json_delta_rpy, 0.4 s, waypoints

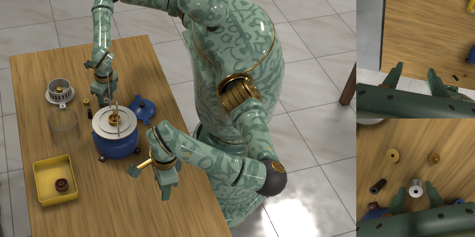R 487 -127 35, 0 0 -100, -71 -71 1, 44. L 427 442 270, 0 -1 -100, 2 -100 1, 55. Base. Camera 636 1118 1361, -22 -62 -75, -96 28 5

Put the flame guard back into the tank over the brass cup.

{"right": {"position": {"x": 0.1, "y": 0.1, "z": -0.4}, "grip": 0.00}, "left": {"position": {"x": -0.1, "y": -0.1, "z": 0.0}}, "base": {"forward": 0.2, "left": 0.2, "turn_left": 0.0}}
